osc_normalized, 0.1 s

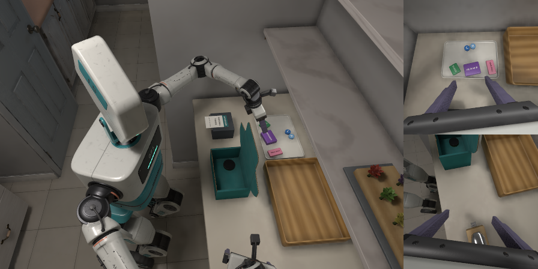R 544 -227 142, 3 36 -93, 100 -7 0, 128. L 534 384 142, 33 16 -93, 46 -89 1, 85. Base. Camera 427 -440 1089, -13 58 -80, 97 23 1

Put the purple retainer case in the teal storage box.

[0.000, 0.000, 0.000, 0.000, 0.000, 0.000, -1.00, 0.073, 0.020, -0.120, -0.003, 0.020, 0.042, -0.32, 0.000, 0.000, 0.000]
